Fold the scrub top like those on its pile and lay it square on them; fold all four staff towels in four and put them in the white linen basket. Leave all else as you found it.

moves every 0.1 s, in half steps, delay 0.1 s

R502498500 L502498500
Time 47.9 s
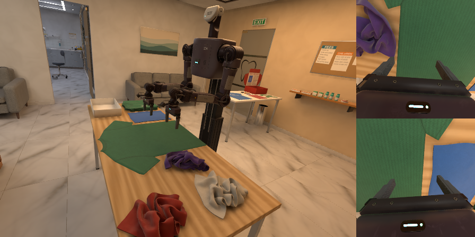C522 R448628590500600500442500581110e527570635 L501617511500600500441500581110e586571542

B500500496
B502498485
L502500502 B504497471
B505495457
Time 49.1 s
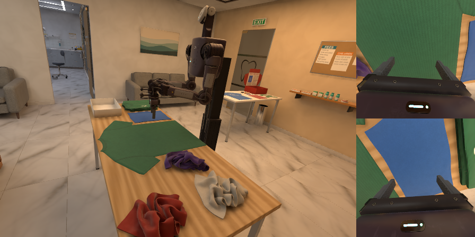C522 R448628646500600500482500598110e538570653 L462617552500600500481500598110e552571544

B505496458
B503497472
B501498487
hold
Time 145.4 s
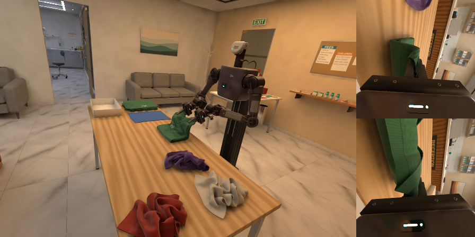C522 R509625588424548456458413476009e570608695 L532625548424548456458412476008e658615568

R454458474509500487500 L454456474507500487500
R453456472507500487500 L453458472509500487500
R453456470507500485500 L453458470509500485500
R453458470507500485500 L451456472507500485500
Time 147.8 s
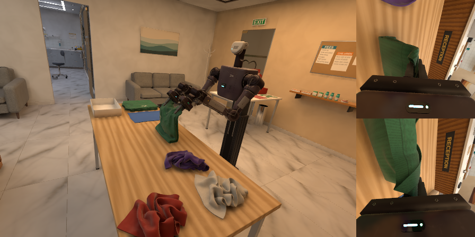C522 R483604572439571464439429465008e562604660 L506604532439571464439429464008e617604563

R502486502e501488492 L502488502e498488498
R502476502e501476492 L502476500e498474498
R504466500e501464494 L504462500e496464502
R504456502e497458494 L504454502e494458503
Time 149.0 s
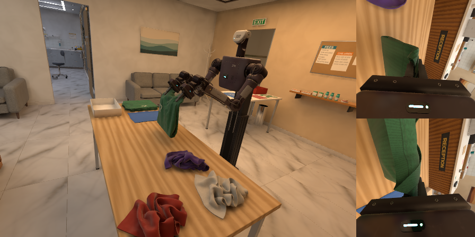C522 R483580572439571464439429465009e561582659 L506580532439571464439429464008e617581561

R502456500e499456494 L502456502e494456505
R502458502e499458494 L502458500e494456505
R502456502e499458494 L502456500e494458503
R502460502e499460494 L504458502e496458504
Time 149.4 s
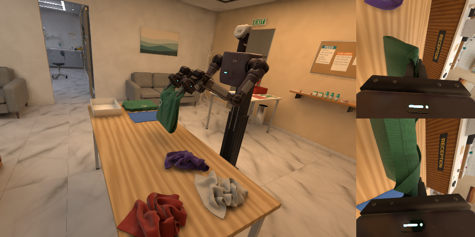C522 R483571572439571464439429465009e561573659 L506571532439571465439429464008e617572561

R502458502e501458494 L504458502e494458505
R504460502e501458494 L502460502e496458504
R504460502e502458496 L502460502e496458504
R502466502e502460496 L504466500e497460508
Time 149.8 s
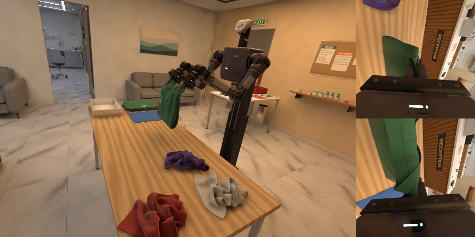C522 R483562572439571464439429465009e561564659 L506562532439571464439429464008e617563561

R502476502e504468496 L504476502e499468510
R502488502 L502488502e497482508
hold
hold
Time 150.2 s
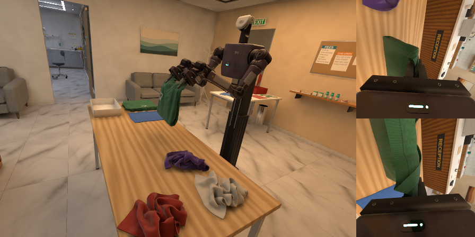C522 R483559572439571464439429465009e562560659 L506560532439571465439429464008e618559562

hold
hold
hold
R504496502
hold
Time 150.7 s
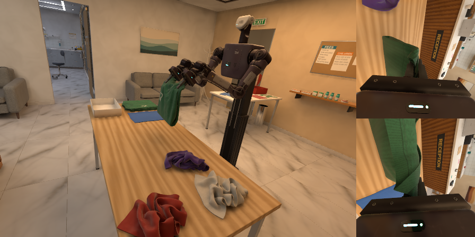C522 R483559572439571464439429465009e562560659 L506559532439571465439429464008e617559562

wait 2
L504498502
B500496500
B500491501
B500486501
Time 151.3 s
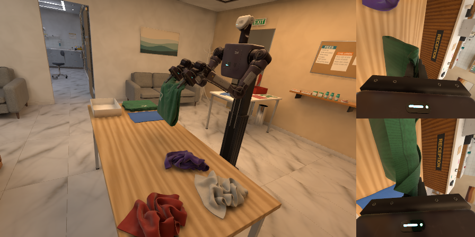C522 R483559572439571464439429464009e561560661 L506559533439571465439429464008e617559563

B500482501
B500477501
B501472502
B501467502
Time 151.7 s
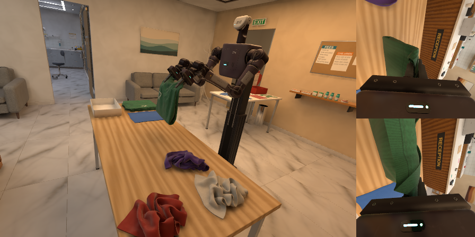C522 R479559580439571464439429464009e556560669 L502559540439571464439429464008e612559572

B501463503
B500460503
B500456503
B501452503
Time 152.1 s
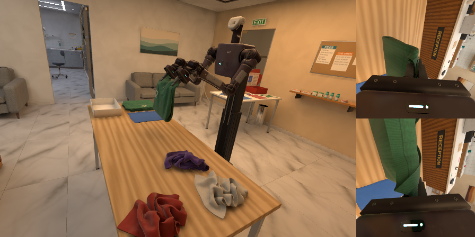C522 R470559592439571464439429464009e547560683 L494559553439571464439429464008e604559586

B501448503
B501446503
B501443504
B501441504
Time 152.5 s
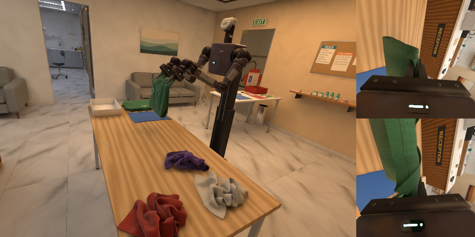C522 R459559611440571463440429463009e534560702 L483559571440571463440429463008e592559606

B501439504
B501437504
B501436505
B501435505
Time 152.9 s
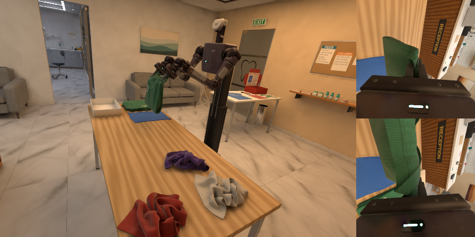C522 R445559632440571462440429462009e519560725 L470559593440571462440429462008e578559629

B501434504
B501434504
B501434505
B501434505
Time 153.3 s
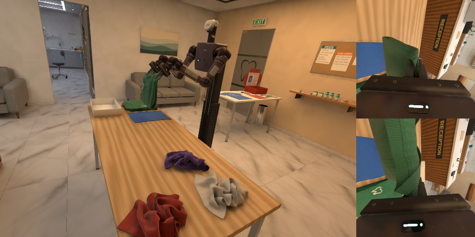C522 R430559654441571461441429462009e502560748 L455559615441571461441429461008e563559653

B501435504
B501437504
B501439504
B501441504
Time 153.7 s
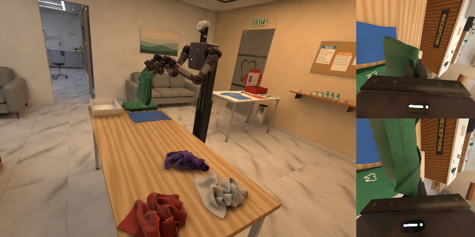C522 R415559675441571460441429461008e486560770 L440559637441571461441429461008e548559676

B501443504
B500446504
B500448503
B501452503
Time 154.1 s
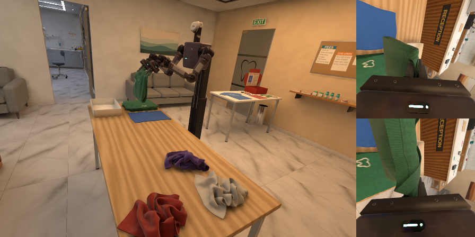C522 R402559694442571460442429460008e473560789 L428559656442571460442429460008e535559696

B501455503
B501459503
B500464503
B500468502
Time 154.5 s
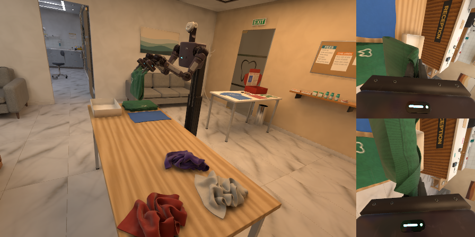C522 R392559707442571459442429460008e464560800 L419559669442571459442429460008e527559708

B500472502
B501476502
B500482501
B500486501
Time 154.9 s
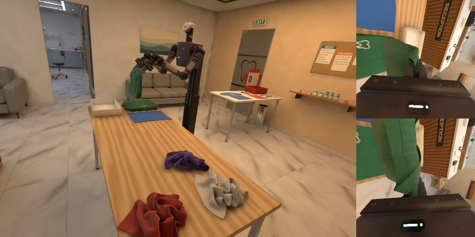C522 R386559716442571459442429459008e456560810 L412559679442571459442429459008e521559718

B500491501
hold
B500498501
L506498497 B500495504
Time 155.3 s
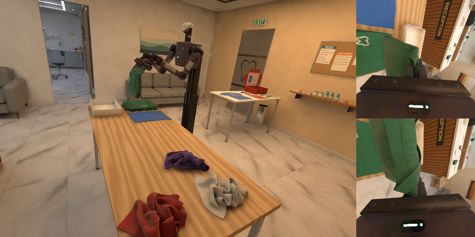C522 R383559719443571459442429459008e454560813 L410559682442571459442429459008e518559721

B500490509
B500486513
B501481517
B501477521
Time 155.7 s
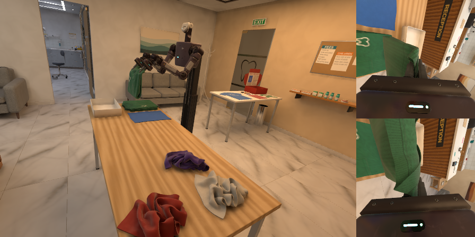C522 R383559718444571457444429457008e450560815 L411559681443571457444429457008e518559725

B501473525
B501470528
B501466532
B501462535
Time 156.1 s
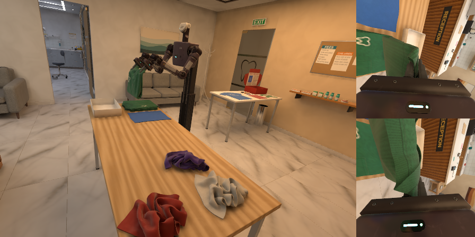C522 R382559716447571453447429453008e440560818 L413559681447571453447429453008e516559734

B502459539
B502456542
B502452545
B503449547
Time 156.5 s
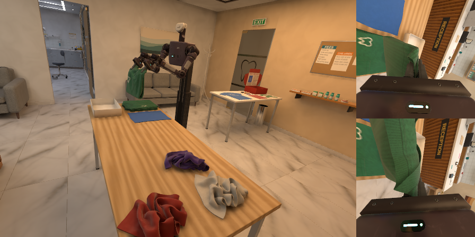C522 R382559713452571448452429448008e430560820 L416559682452571448452429448008e513559744

B503447550
B503445552
B503442554
B504440556
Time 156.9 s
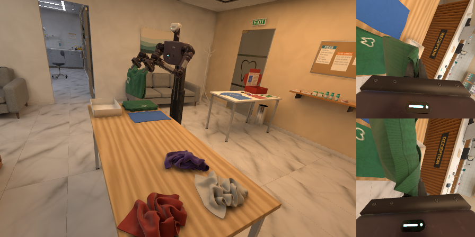C522 R381559708462571440462429440008e408559821 L420559683462571440462429440008e504559763

B504438558
B504437559
B504435560
B504434561
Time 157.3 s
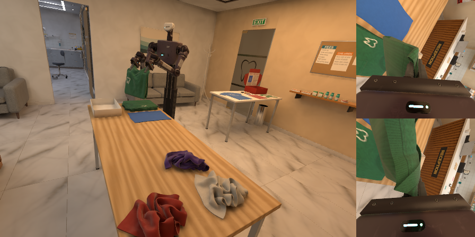C522 R381559703473571434473429435008e387559819 L424559685473571435473429435008e492559779

B504434562
B505434562
B505434562
B504434562
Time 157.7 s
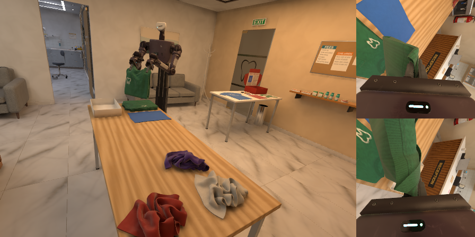C522 R382559697486571431486429431008e366559813 L427559688486571431486429431008e477559793

B504435561
B504436560
R502498504500498502500 B504437559
R502498502 B504437559
